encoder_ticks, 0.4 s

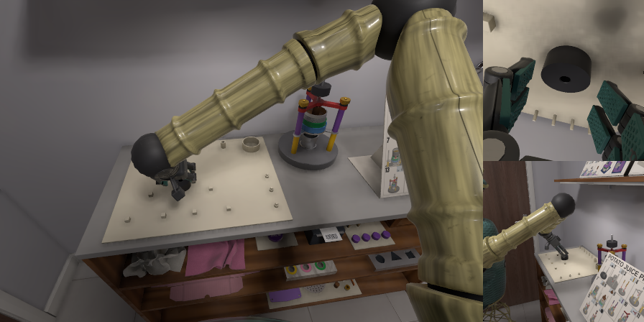R joints 120 10 68 122 -108 -70 112, 608 160 60, 57 5 -82, -9 100 0, 70. Torso joints 509. Base. Head -3 41. Camera 134 -4 526, 75 -4 -66, -5 -100 0
3416,2162,2817,3436,816,1246,3318,70,509,0,0,2048,2016,2517

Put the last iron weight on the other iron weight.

3396,2158,2800,3421,791,1256,3318,70,509,0,0,2048,2016,2516
